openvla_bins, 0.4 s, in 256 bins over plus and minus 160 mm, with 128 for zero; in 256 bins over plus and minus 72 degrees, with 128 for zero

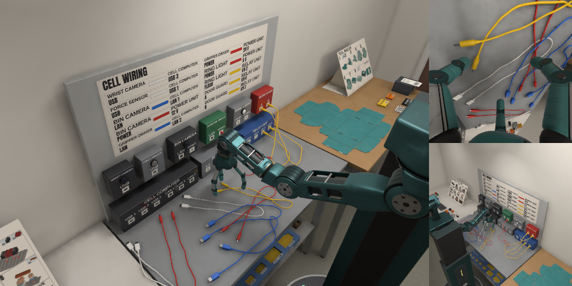R 50 176 1249, 7 92 38, 30 34 -89, 119, tips 0 -68 152, 59 34 153, -58 34 153. Base. Camera 976, 1 -79 -61

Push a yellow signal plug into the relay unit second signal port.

128 134 132 128 128 128 207 128 128 128 128 128 128 128 128 128 128 128 128
